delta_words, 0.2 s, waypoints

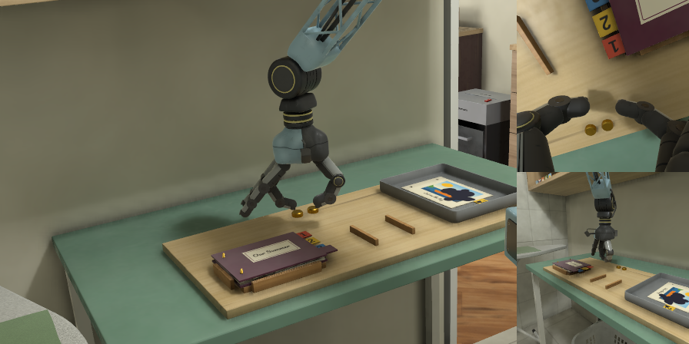R 54 501 1286, 1 100 -1, -100 1 -1, 33, tips 0 -30 158, 30 125 157, 0 27 160, -30 122 159. Camera 574, -3 31 95, 100 9 0

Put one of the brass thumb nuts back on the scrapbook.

R left 4 away 28 cw 20 close 1t500500500i500500500m500500500r500503497
